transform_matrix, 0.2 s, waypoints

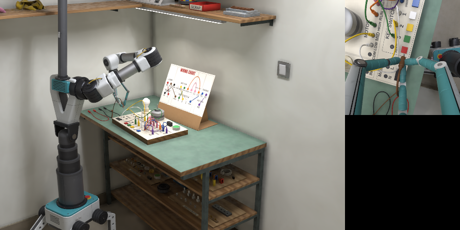R 363 -143 982, 8 -22 -97, -79 59 -19, 6, tips 0 -11 198, 6 7 198, -7 5 197. Base. Camera -1764 -2045 1935, 77 54 -34, 58 -82 0
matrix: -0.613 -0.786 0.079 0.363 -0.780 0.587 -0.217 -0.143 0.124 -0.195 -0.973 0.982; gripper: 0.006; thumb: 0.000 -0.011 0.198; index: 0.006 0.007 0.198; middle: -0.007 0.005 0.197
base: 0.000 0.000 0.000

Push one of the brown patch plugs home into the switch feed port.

matrix: -0.644 -0.741 0.191 0.381 -0.745 0.664 0.061 -0.167 -0.172 -0.103 -0.980 0.987; gripper: 0.000; thumb: 0.000 -0.002 0.195; index: -0.004 -0.003 0.193; middle: 0.002 -0.001 0.193
